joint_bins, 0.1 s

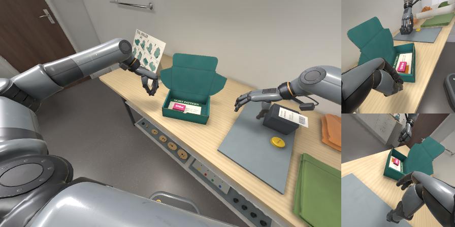R joints 65 88 -62 110 121 -56 -40, 546 -245 927, 0 0 -100, 36 93 0, 75, tips 17 2 124, 28 94 125, 6 93 124, -17 93 121. L joints 56 78 -46 102 116 -69 -20, 554 224 943, -23 -8 -97, -52 85 6, 0, tips 16 -40 123, 24 -51 125, 6 -50 125, -13 -52 121. Torso joints 566. Base. Camera 126 18 1318, 63 16 -76, 24 -97 0

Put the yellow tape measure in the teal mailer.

121 140 130 129 137 129 118 188 128 129 128 128 127 128 128 128 128 128 128 128 128 128 128 128 128 128 128 0 128 128 128 128 128 128 128 128 128 128 128 128 128 128 128 128
